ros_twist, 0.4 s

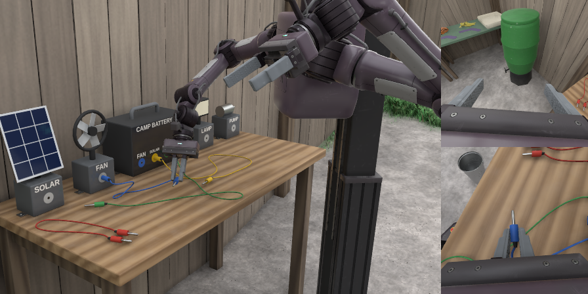R 426 -103 77, 15 56 -82, 97 -26 0, 14. L 309 508 496, 82 28 -50, 25 -96 -14, 110. Base. Camera 422 1296 635, -9 -95 -31, -100 9 2

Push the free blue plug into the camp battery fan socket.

right_twist: {linear: {x: 0.021, y: -0.055, z: 0.006}, angular: {x: -0.02, y: 0.00, z: -0.72}}
right_gripper: {position: 0.000}
left_twist: {linear: {x: 0.000, y: 0.000, z: 0.000}, angular: {x: 0.00, y: 0.00, z: 0.00}}
left_gripper: {position: 0.110}
cmd_vel: {linear: {x: 0.000, y: 0.000}, angular: {z: 0.000}}
